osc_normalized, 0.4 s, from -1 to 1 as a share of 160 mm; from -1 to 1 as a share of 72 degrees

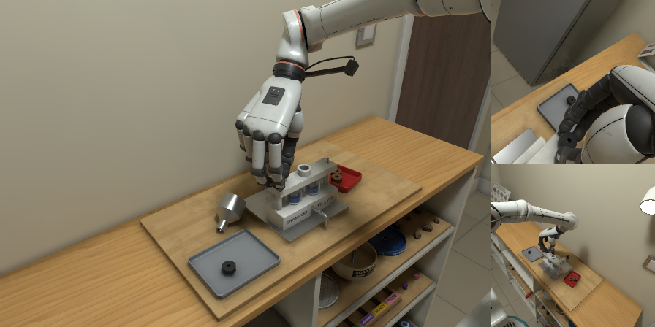R 556 80 150, -1 -1 -100, -35 94 0, 17, tips 21 46 176, 34 84 178, 9 85 178, -14 57 88, -30 57 79. Base. Camera 63 507 577, 70 -49 -52, -59 -81 -4

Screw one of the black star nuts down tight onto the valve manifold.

[-0.003, 0.002, -0.001, 0.002, -0.004, -0.590, 0.98, 0.001, 0.039, -0.012, -0.002, -0.020, -0.010, 0.002, -0.010, -0.006, 0.001, 0.009, -0.030, -0.005, 0.009, -0.023, 0.000, 0.000, 0.000]
